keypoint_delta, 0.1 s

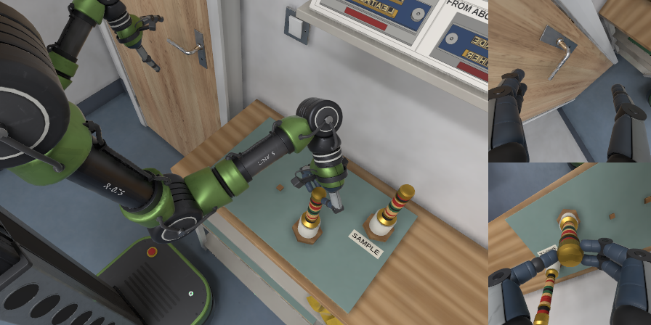R 170 742 394, -1 100 1, -44 -1 90, 27, tips 0 -22 127, 12 22 129, -12 21 129. L -282 658 883, 37 76 54, -3 59 -81, 126, tips 0 75 145, 12 -74 147, -12 -74 147. Base. Camera 1775, -2 83 56, 100 2 0

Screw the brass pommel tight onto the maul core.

R500500500492499509510500485t500500499i500499500m500499500 L500500500 B500500500
